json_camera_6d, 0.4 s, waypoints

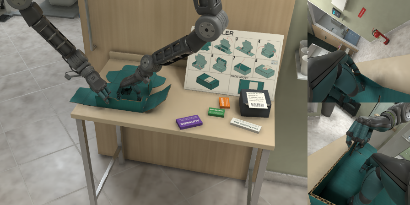R -113 -14 1704, 1 81 59, -97 -13 19, 50, tips 16 1 124, 14 90 124, 6 43 74, -10 41 66. L -213 -7 1656, 44 73 53, -49 -30 82, 8, tips 18 -31 122, 17 -63 121, 6 -45 63, -10 -43 55. Base. Camera 1807, -1 -81 -59
{"right": {"position": [-0.113, -0.014, 1.704], "rotation": [-0.226, 0.578, -0.784, -0.974, -0.127, 0.187], "gripper": 0.050, "thumb": [0.016, 0.001, 0.124], "index": [0.014, 0.090, 0.124], "middle": [0.006, 0.043, 0.074], "ring": [-0.010, 0.041, 0.066]}, "left": {"position": [-0.213, -0.007, 1.656], "rotation": [-0.755, 0.617, -0.221, -0.488, -0.304, 0.818], "gripper": 0.008, "thumb": [0.018, -0.031, 0.122], "index": [0.017, -0.063, 0.121], "middle": [0.006, -0.045, 0.063], "ring": [-0.010, -0.043, 0.055]}, "base": [0.000, 0.000, 0.000]}

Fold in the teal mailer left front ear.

{"right": {"position": [-0.108, -0.002, 1.709], "rotation": [-0.227, 0.578, -0.784, -0.974, -0.124, 0.191], "gripper": 0.036, "thumb": [0.016, 0.015, 0.124], "index": [0.015, 0.078, 0.125], "middle": [0.006, 0.043, 0.075], "ring": [-0.010, 0.040, 0.066]}, "left": {"position": [-0.222, -0.011, 1.662], "rotation": [-0.839, 0.531, -0.117, -0.347, -0.357, 0.867], "gripper": 0.005, "thumb": [0.020, -0.033, 0.121], "index": [0.017, -0.061, 0.121], "middle": [0.006, -0.045, 0.063], "ring": [-0.010, -0.043, 0.056]}, "base": [0.000, 0.000, 0.000]}
